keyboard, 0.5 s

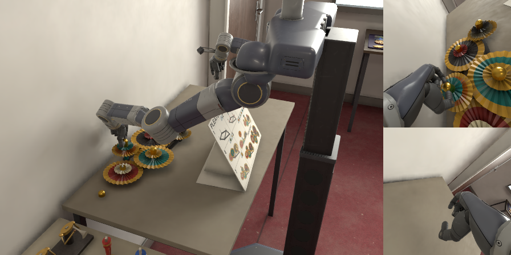R 112 735 1743, 0 100 -1, -16 1 99, 22, tips 17 21 106, 17 73 107, 7 43 74, -10 40 66, -21 39 60. L -277 853 1333, 0 100 0, -5 0 -100, 12, tips 18 -28 107, 17 -65 108, 6 -45 63, -10 -42 56, -22 -42 51. Base. Camera 1735, 0 50 86, 100 0 0

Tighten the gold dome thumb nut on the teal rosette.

L> f1 s1 q16 z2 thumb 0 8 3 index -1 -11 4 ring 1 0 -1
